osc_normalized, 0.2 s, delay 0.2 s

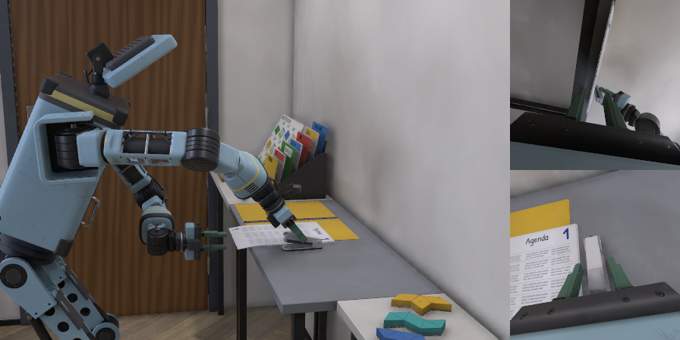R 703 -144 43, 63 4 -78, 6 -100 0, 46. L 475 -36 1, 100 0 -4, 4 -1 100, 32. Base. Camera 246 -1896 641, 17 96 -21, 98 -17 1

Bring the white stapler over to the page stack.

[0.000, 0.000, 0.000, 0.000, 0.001, -0.006, 0.17, 0.000, 0.000, 0.000, 0.000, 0.000, 0.000, 0.42, 0.000, 0.000, 0.000]
